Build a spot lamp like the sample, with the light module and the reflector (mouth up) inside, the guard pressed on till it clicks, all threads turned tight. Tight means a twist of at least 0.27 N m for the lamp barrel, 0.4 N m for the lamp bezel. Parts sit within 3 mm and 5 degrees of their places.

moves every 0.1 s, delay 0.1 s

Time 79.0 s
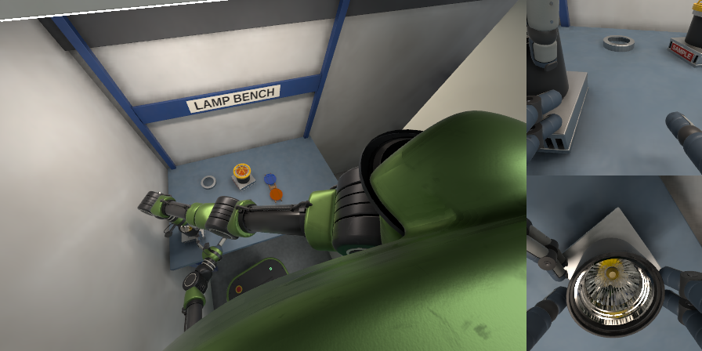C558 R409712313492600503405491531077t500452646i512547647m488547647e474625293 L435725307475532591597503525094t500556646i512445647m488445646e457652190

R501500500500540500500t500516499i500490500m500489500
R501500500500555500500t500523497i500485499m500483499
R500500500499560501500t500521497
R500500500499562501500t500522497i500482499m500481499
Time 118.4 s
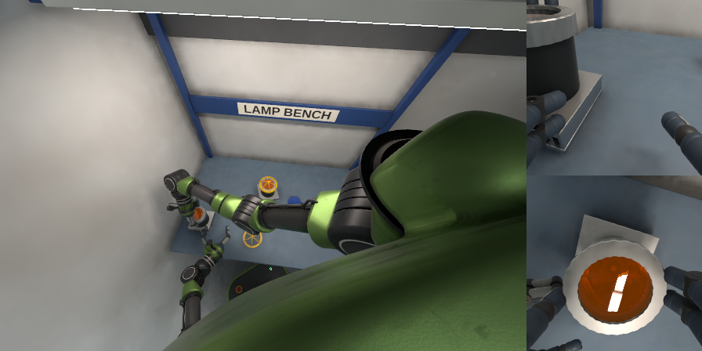C558 R418708324498600504479496598084t500450645i512551646m488550646e491637299 L441725311491532594600504508086t500552646i512449646m488448646e456653194

hold
R500503500
R501499500
hold
Lm500516500
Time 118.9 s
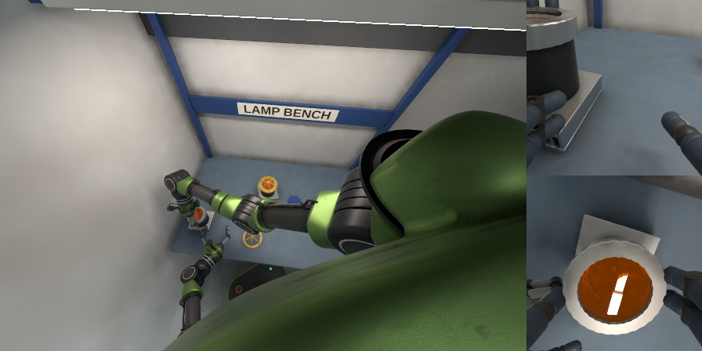C558 R418708324498600504479496598084t500449645i512551646m488550646e491637299 L441725311491532594600504508086t500552646i512449646m488448646e456653194

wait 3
Rt500521499i500483500m500483500
R500500500500504500500t500524498i500480499m500481499
R500500499500523500500t500525498m500480499
R500500499500544501500 Lm500516500
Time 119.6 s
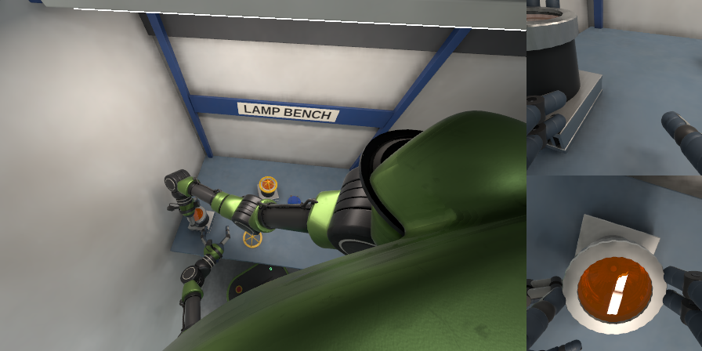C558 R418708324498600504482496598084t500450645i512550646m488550646e492637299 L441725311491532594600504508086t500552646i512449646m488449646e456653194

R500500499501560501500
R499500499500566501500
R499500499500567501500
R499500499500567501500
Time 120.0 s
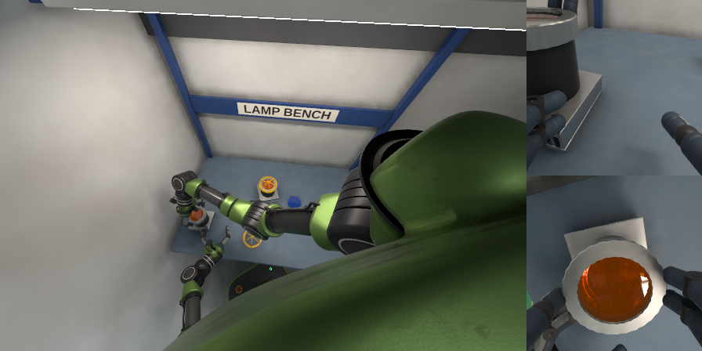C558 R418708324501600504548495588083t500450645i512550646m488550646e502645294 L441725311491532594600504508086t500552646i512449646m488448647e456653194

R499500499500567501500
R499500499500567501500 Lm500517500
R499500499500567501500
R499500500501563501500
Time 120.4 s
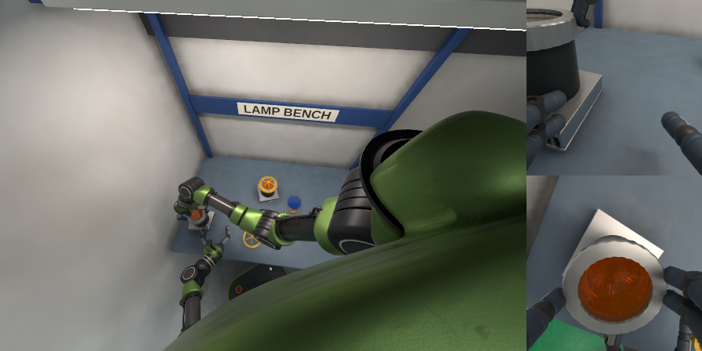C558 R418708324504600502596495526083t500450645i512551646m488550646e510650288 L441725311491532594600504508086t500552646i512449646m488449647e456653194

R498500499501544501500
R499499499501523501500
R499499499
hold
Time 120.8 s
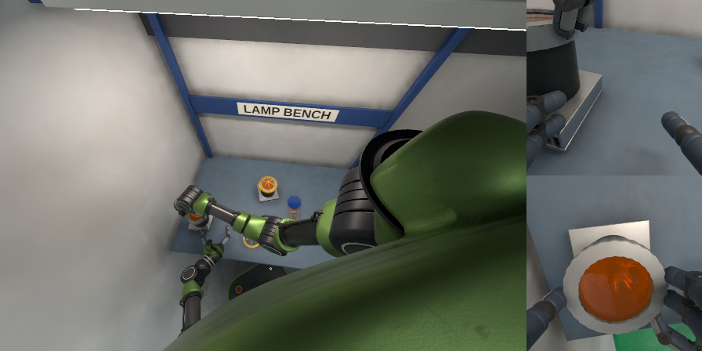C558 R417708324504600500597496478083t500450645i512551646m488550646e511651285 L441725311491532594600504509086t500552646i512449646m488448647e456653194

hold
R501499499
hold
Lm500518500
R500499499500500500500
R501499499
hold
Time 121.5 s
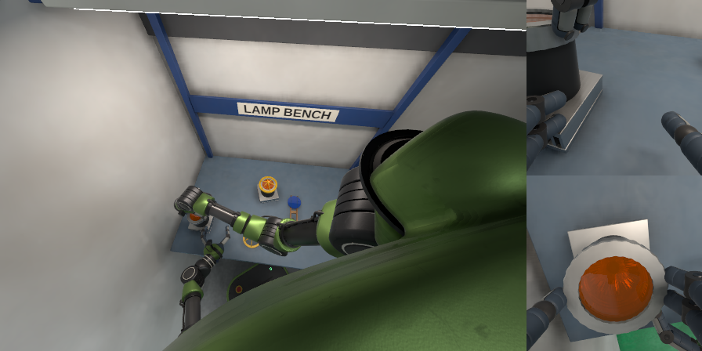C558 R418708324504600500597496477083t500450645i512551646m488550646e511651285 L441725311490532594600504509086t500552646i512449646m488449647e456653194

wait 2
Rt500523498m500480499 Lm500517499
R500500499t500511500i500490500m500491500
R500500499500499500500t500499500i500501500m500501500
Rt500498500i500502500m500502500
R500500499500495500500t500497500i500502500m500502500
R500500499499477499500t500496500i500503500m500503500
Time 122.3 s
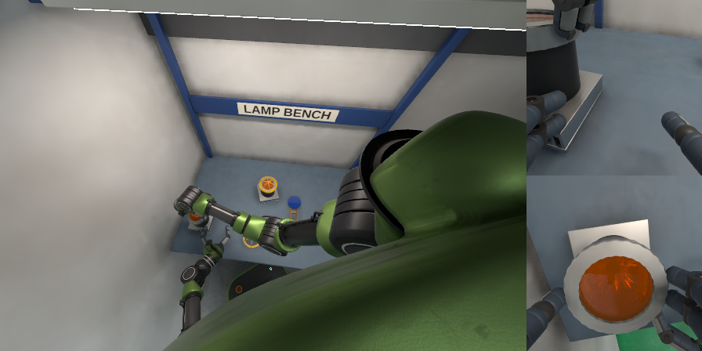C558 R417708324504600501597496478088t500448645i512554646m488553646e511651285 L441725311490532594600504509086t500552646i512449646m488449647e456653194

R501501499499457498500t500493500i500506500m500506500
R501501499500442498500m500505500
R501501499500436498500i500502500m500502500
R501500499500435498500i500499500
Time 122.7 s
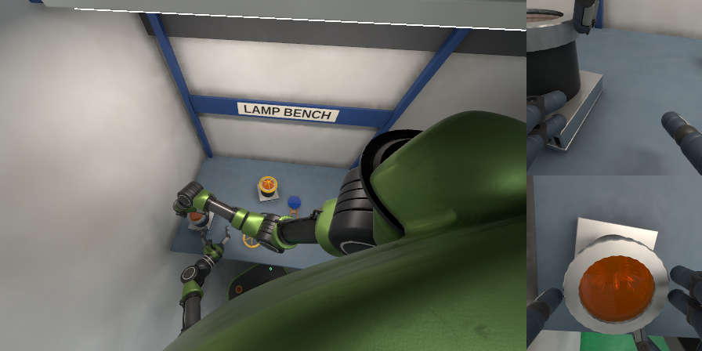C558 R418709324506600503596493527099t500442645i512559646m488558646e507648289 L441725311491532594600504509086t500552646i512449646m488449647e456653194

R501500499500435498500
R501500499500435499500
R501500499500435499500t500500501
R501500499500436499500
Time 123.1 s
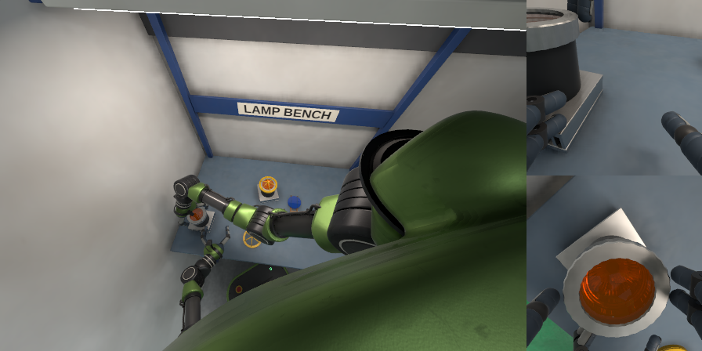C558 R418709324504600508548491587099t500441645i512558646m488558646e499643295 L441725311490532594600504509086t500552646i512449646m488449647e456653194

R502499500500436499500
R502499500500436500500
R502499500499439500500
R502499499499457500500
